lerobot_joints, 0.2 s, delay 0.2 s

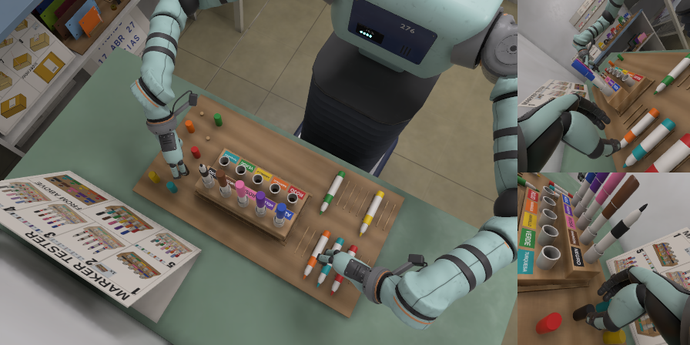R joints 53 65 -34 93 102 -72 8, 582 -273 77, 0 0 -100, 74 68 0, 30, tips 13 18 105, 18 60 105, 3 61 106. L joints 70 49 -41 70 136 -89 -34, 597 157 113, 1 -17 -98, -5 98 -17, 27, tips 12 -19 105, 17 -59 105, 3 -59 105. Torso joints 188. Base. Camera 747 77 922, -28 -20 -94, -54 84 -2
{"right_j1.pos": 53.3, "right_j2.pos": 65.3, "right_j3.pos": -34.2, "right_j4.pos": 92.9, "right_j5.pos": 102.3, "right_j6.pos": -71.6, "right_j7.pos": 7.6, "right_grip.pos": 37, "right_thumb_x.pos": 12.8, "right_thumb_y.pos": 18.0, "right_thumb_z.pos": 104.8, "right_index_x.pos": 17.8, "right_index_y.pos": 60.5, "right_index_z.pos": 105.1, "right_middle_x.pos": 2.9, "right_middle_y.pos": 60.6, "right_middle_z.pos": 105.5, "left_j1.pos": 70.3, "left_j2.pos": 49.3, "left_j3.pos": -41.2, "left_j4.pos": 70.3, "left_j5.pos": 136.0, "left_j6.pos": -89.4, "left_j7.pos": -34.4, "left_grip.pos": 33, "left_thumb_x.pos": 12.3, "left_thumb_y.pos": -19.4, "left_thumb_z.pos": 104.8, "left_index_x.pos": 17.3, "left_index_y.pos": -58.7, "left_index_z.pos": 105.4, "left_middle_x.pos": 3.4, "left_middle_y.pos": -58.7, "left_middle_z.pos": 105.5, "t1.pos": 188.1, "forward.pos": 0.0, "left.pos": 0.0, "turn_left.pos": 0.0}

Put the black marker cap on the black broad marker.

{"right_j1.pos": 51.4, "right_j2.pos": 63.8, "right_j3.pos": -34.5, "right_j4.pos": 91.8, "right_j5.pos": 100.0, "right_j6.pos": -69.4, "right_j7.pos": 5.7, "right_grip.pos": 37, "right_thumb_x.pos": 12.4, "right_thumb_y.pos": 17.6, "right_thumb_z.pos": 104.8, "right_index_x.pos": 17.8, "right_index_y.pos": 60.5, "right_index_z.pos": 105.0, "right_middle_x.pos": 3.0, "right_middle_y.pos": 60.7, "right_middle_z.pos": 105.5, "left_j1.pos": 70.4, "left_j2.pos": 49.2, "left_j3.pos": -41.2, "left_j4.pos": 70.3, "left_j5.pos": 136.0, "left_j6.pos": -89.4, "left_j7.pos": -34.4, "left_grip.pos": 33, "left_thumb_x.pos": 12.4, "left_thumb_y.pos": -19.3, "left_thumb_z.pos": 104.8, "left_index_x.pos": 17.3, "left_index_y.pos": -58.7, "left_index_z.pos": 105.4, "left_middle_x.pos": 3.4, "left_middle_y.pos": -58.7, "left_middle_z.pos": 105.4, "t1.pos": 188.1, "forward.pos": 0.0, "left.pos": 0.0, "turn_left.pos": 0.0}
